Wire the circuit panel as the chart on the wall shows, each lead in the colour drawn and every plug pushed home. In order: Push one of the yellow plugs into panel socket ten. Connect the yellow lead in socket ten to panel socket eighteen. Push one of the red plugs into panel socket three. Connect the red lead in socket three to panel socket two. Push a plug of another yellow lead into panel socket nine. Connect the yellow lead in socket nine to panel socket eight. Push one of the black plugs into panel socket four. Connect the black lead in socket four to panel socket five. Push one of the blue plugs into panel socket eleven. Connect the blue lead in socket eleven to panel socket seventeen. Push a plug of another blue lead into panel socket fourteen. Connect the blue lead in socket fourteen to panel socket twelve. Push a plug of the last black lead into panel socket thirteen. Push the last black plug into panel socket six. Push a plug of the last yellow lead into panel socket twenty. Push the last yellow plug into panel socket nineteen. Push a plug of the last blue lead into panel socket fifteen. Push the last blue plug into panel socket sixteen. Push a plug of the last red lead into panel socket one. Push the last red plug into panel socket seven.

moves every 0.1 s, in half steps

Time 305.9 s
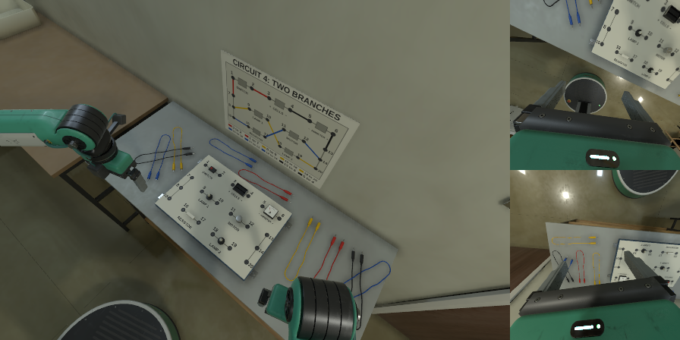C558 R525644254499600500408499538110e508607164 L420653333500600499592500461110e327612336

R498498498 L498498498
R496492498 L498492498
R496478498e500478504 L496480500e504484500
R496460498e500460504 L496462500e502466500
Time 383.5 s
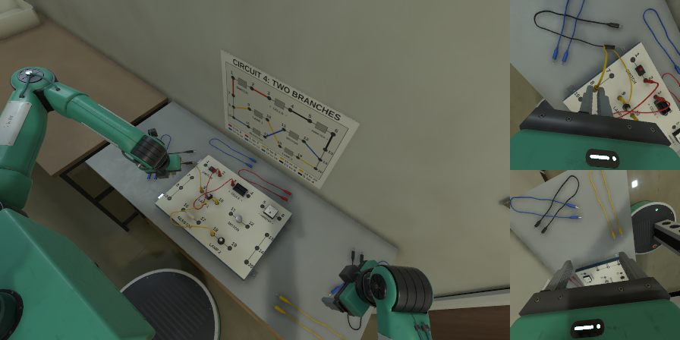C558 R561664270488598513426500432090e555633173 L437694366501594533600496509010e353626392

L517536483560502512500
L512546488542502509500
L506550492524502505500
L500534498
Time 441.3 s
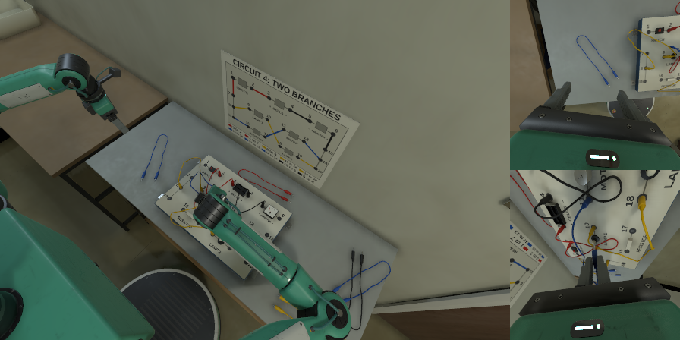C558 R470692339479582554442534426010e550669251 L394664398515598510561499420091e298633367

R460524443486524555500
R464534449486522551500
R475542463489514536500e492542442
R483546475493508522500
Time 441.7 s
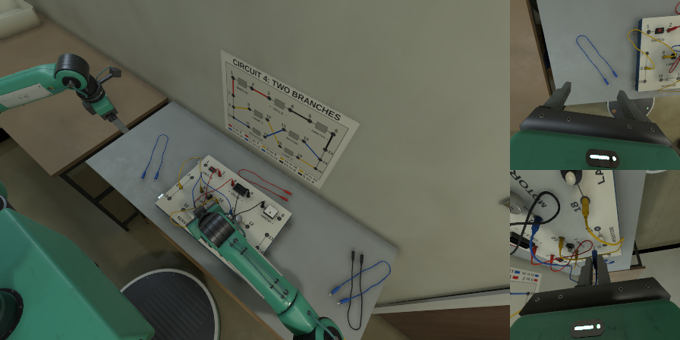C558 R463698329460576551425504434010e549680238 L394664398515598510561499420091e298632367

R492532488
hold
hold
hold
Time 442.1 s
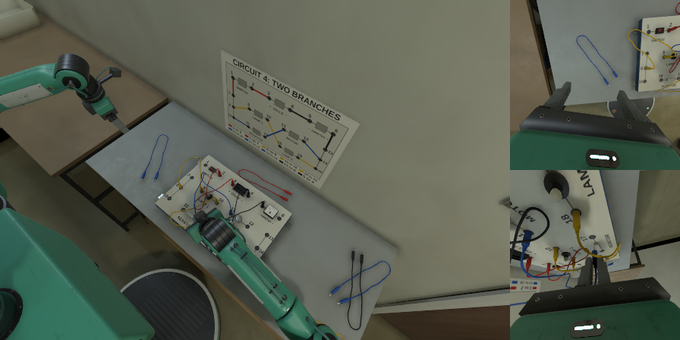C558 R462703328457575550424500435010e548683235 L394664398514598510561499420091e298632367

R502510496504500496500
R502520494506500494500
R502524494504500494500
R500518498
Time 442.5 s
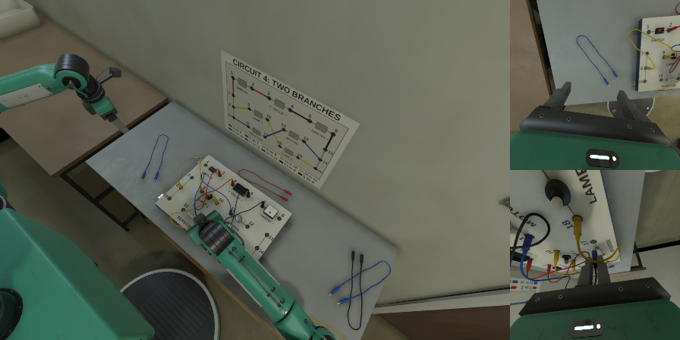C558 R462706328460575552424504435010e547684233 L394664398514598510561499420091e298632367

R498514500
R496508504
R496504504
R496504504
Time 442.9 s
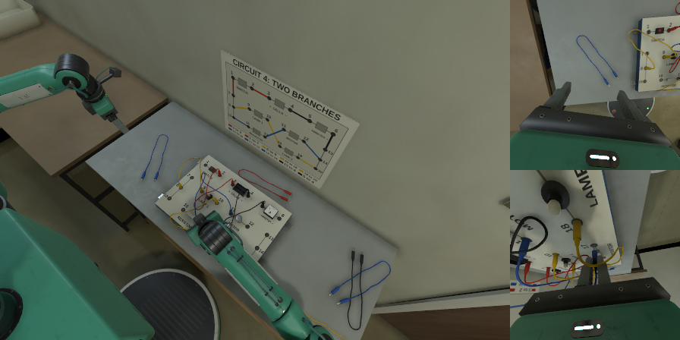C558 R461709329460576552424505435010e546686234 L394664398514598510561499420091e298632367

R500504500
R502504496
hold
hold
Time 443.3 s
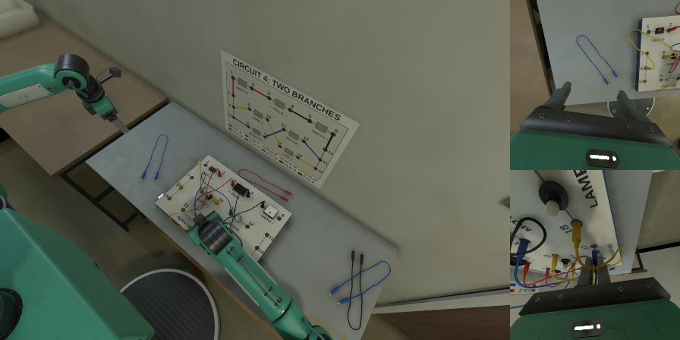C558 R461709329460575552424505435010e546686234 L394664398515598510561499420091e298632367

hold
R502508498500500500500
R500514498
R500518498
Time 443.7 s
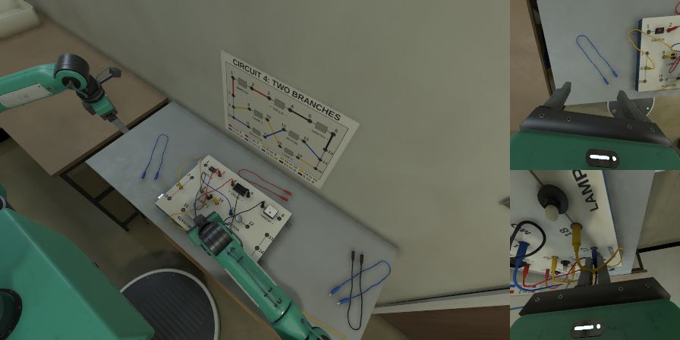C558 R461711329460575553424505435010e546687233 L394664398514598510561499420091e298632367

R500518498
R500520498
R500520500
R500514500496500498500
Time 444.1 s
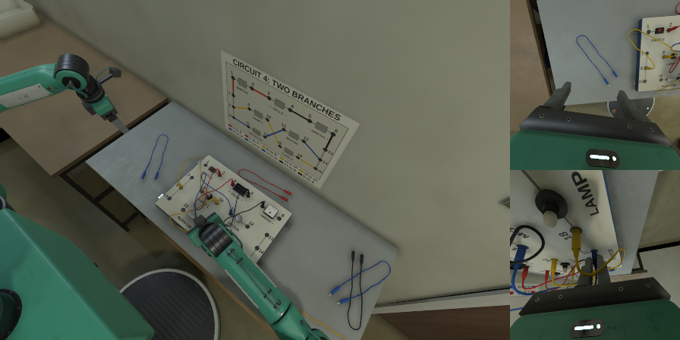C558 R461712329459574553424505435010e546687232 L394664398514598510561499420091e299632367

R500512498
R500504498498500498500
R502498496502500500500
R502496496
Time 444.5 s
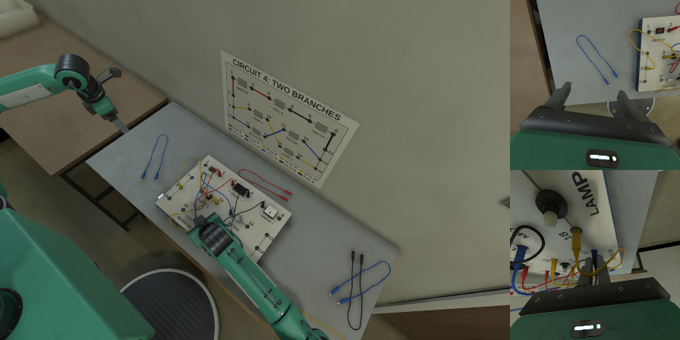C558 R461712329459574553424504435010e546687232 L394664398514598510561499420091e299632367

hold
hold
hold
R502496496500500500512
hold
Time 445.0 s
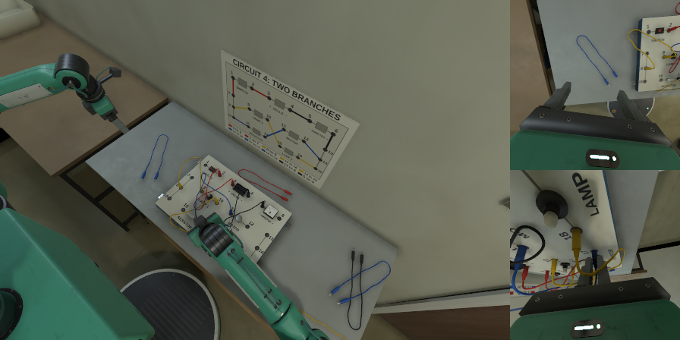C558 R461712329459574553424504435018e546687232 L394664398514598510561499420091e298632367

R502498494
hold
hold
R500498498
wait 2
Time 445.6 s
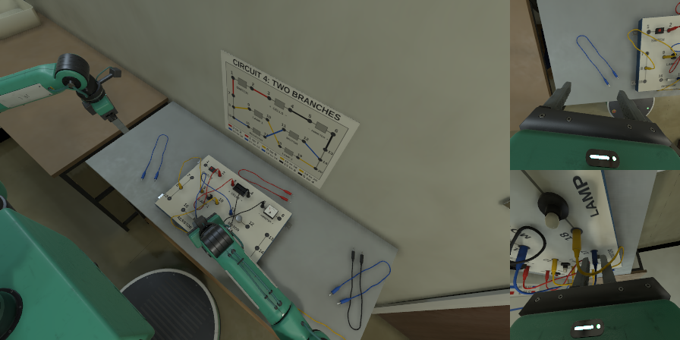C558 R462712328459574553424504435022e546687231 L394664398514598510561499420091e298632367

R511476484
R521450469
R529424461494504504500
R527408461486508510500
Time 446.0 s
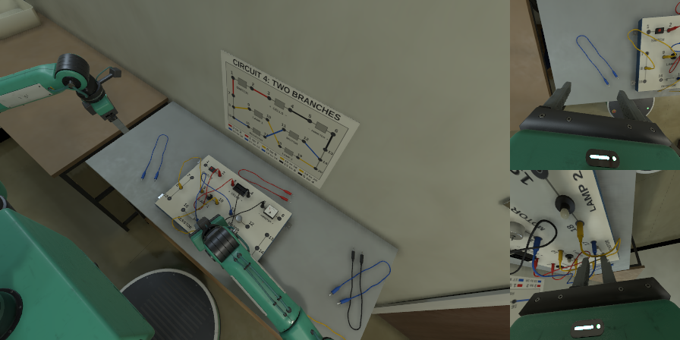C558 R466700322459575552423501437022e550682228 L394664398514598510561499420091e298632367

R519412471475516519500
R513426482461522527523
R514440486453526532500
R522452485451528530500
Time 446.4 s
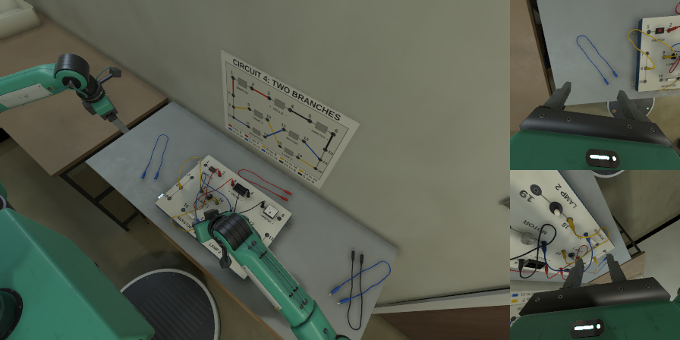C558 R469686318451579537416470454045e554673231 L394664398514598510561499420091e298632367

R537466479451530526500e516466497
R553478474451530522500
R569488470451528520500
R581494465451528518500
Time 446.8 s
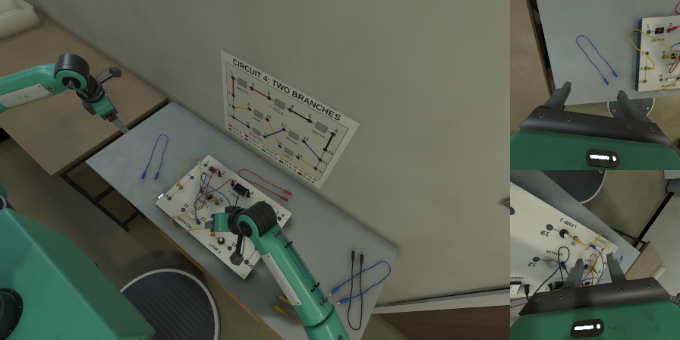C558 R482681313444581519417446488045e557666228 L394664398515598510561499420091e298632367

R589502461452526514500
R595508459454524510500
R601514457456524507500
R603518457458522507500
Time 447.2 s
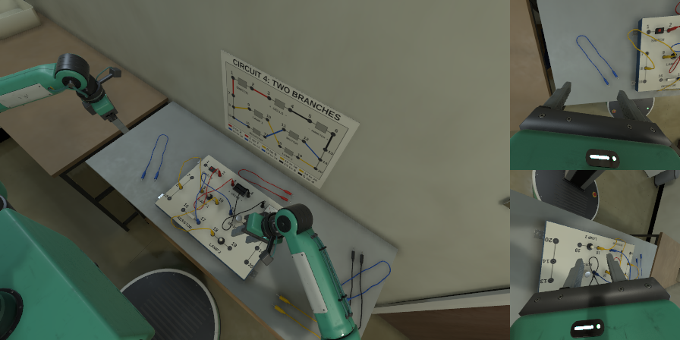C558 R502683305440580503422441522045e560662217 L394664398515598510561499420091e298632367

R607522454460520505500
R609524454462518501500
R611526456462518499500
R611528456464518499500
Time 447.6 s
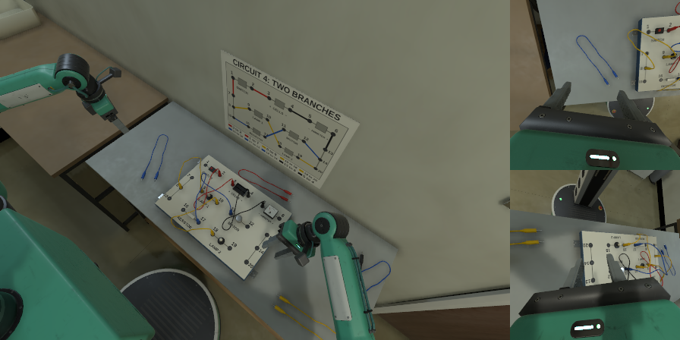C558 R525688296437577490429449548045e561658209 L394664398514598510561499420091e298632367

R611530456464518497500e504484490
R609532456464516495500e506478502
R609532456462516495500e508470510
R605534457460516495500e511460520
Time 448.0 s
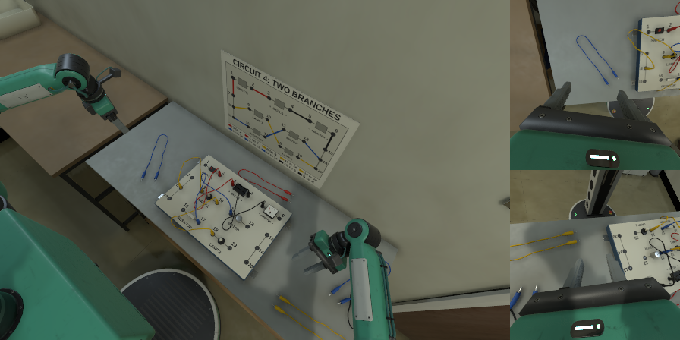C558 R548695287436573477436465568045e562654208 L394664398514598510561500420091e298632367

R607536456460518491500e511456528
R605536459462516489500e511456544
R603542459462514489500e508456554
R599546461464514489500e506460570
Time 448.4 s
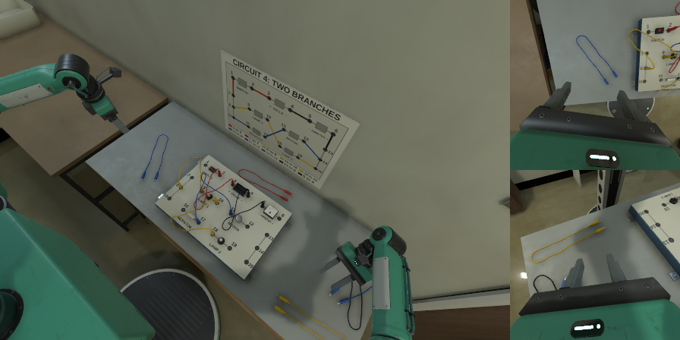C558 R570704278436568465444490582045e564644215 L394664398514598510561500420091e298632367

R583542467474508491500e500476564
R561534476486504492500e498498548
R532522487
R510510494
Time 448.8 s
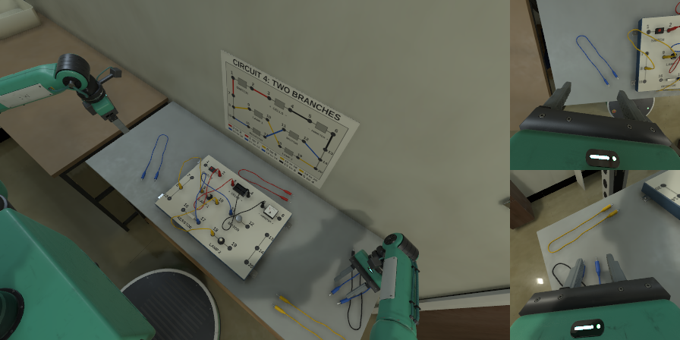C558 R581710274436566461447499585045e564642224 L394664398514598510561500420091e298632367

hold
hold
hold
hold
R498500500
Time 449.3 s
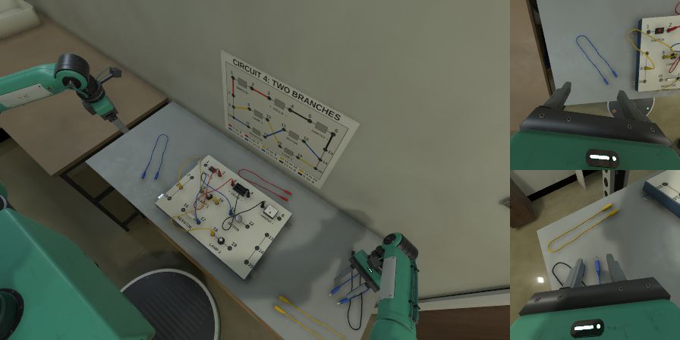C558 R581710274437567460447500585045e564642224 L394664398514598510561500420091e298632367

R498500502
hold
hold
hold
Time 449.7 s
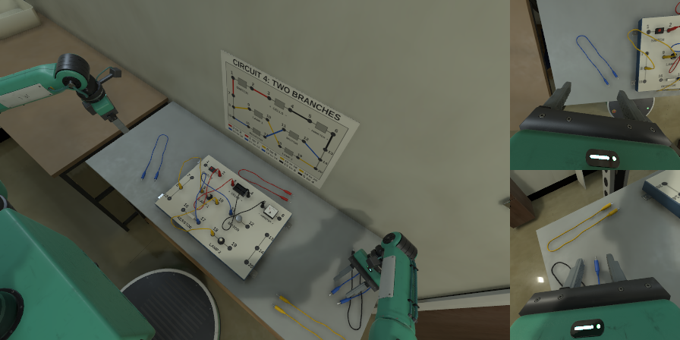C558 R581710275437567460447500585045e564642225 L394664398514598510561500420091e298632367

R500512496500500500480
R500528496
R500540498500498500500
R500542498
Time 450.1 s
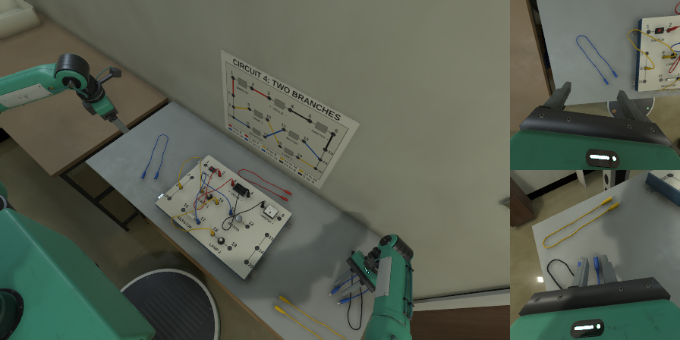C558 R581717274437567460446500584025e563645226 L394664398514598510561500420091e298632367

R500536498
R500526498
R500520498
R498514498
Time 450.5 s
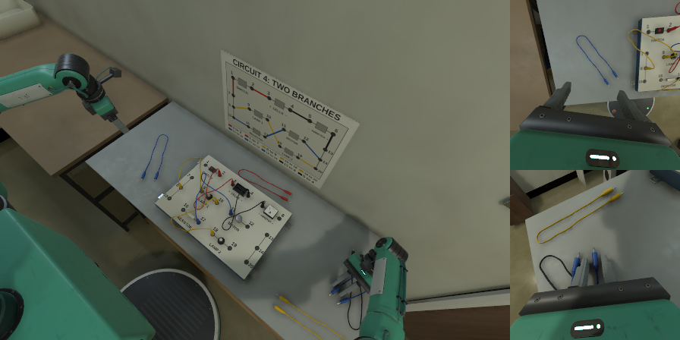C558 R581723274437567460446500584025e562649229 L394664398514598510561500420091e298632367

R498508498
hold
hold
R498504498500500498476
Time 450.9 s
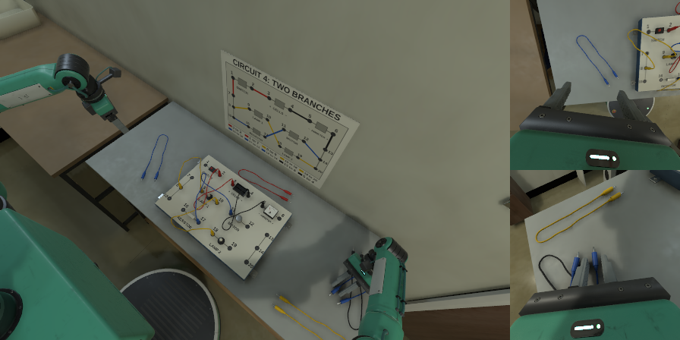C558 R581723274437567460446500584024e562649229 L394664398514598510561499420091e298632367

hold
hold
hold
hold
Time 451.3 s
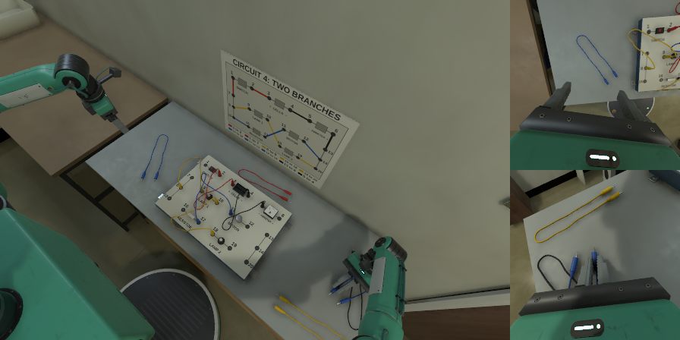C558 R581723275437567460446500584010e562649229 L393664398514598510561499420091e298632367

hold
R494474498
R484442503502498500500e507464478
R468416513514496504500
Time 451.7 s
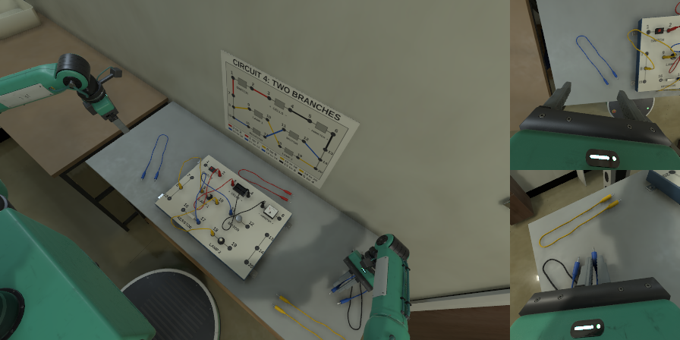C558 R579715276438568461445498584010e563646226 L394664398514598510561500420091e298632367

R453408520528492505500
R445418522540486507500
R441432524548482508500
R439450524554480506500
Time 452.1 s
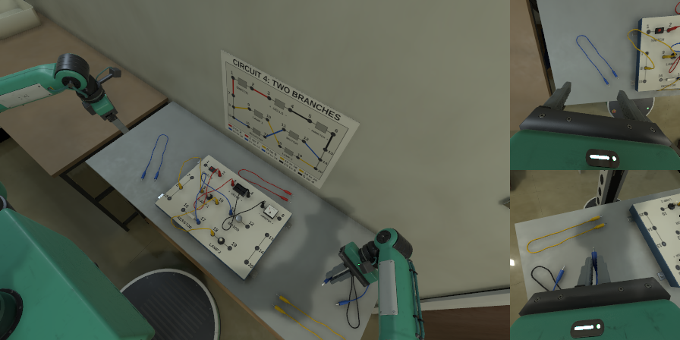C558 R568700280439575475437473573010e564638212 L394664398514598510561499420091e298632367

R437460526556478504500
R435466528556478502500e494492446
R433472530554476498500e495492456
R431480530554476496500e493498456
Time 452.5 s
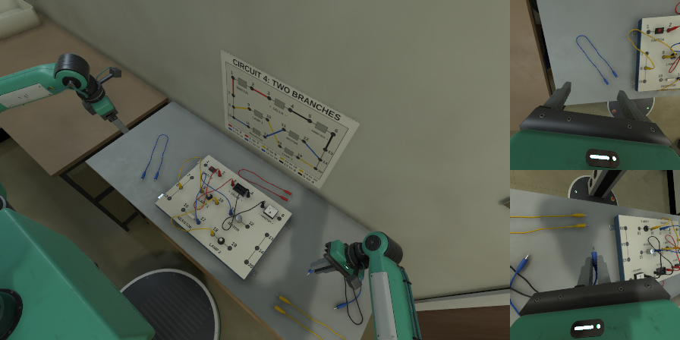C558 R554693287442582496426450545010e563636200 L394664398514598510561500420091e298632367

R427484532554476494500e493502462
R427488532554474490500
R427492532552474486500
R429494532552474484500
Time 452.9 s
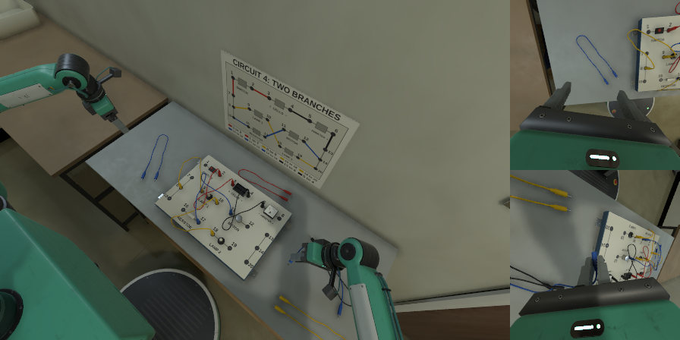C558 R539691293448584517417446510010e561637192 L394664398514598510561499420091e298632367

R431498530551474482500
R437502528551474478500
R441506528551474476500
R445508526549474472500
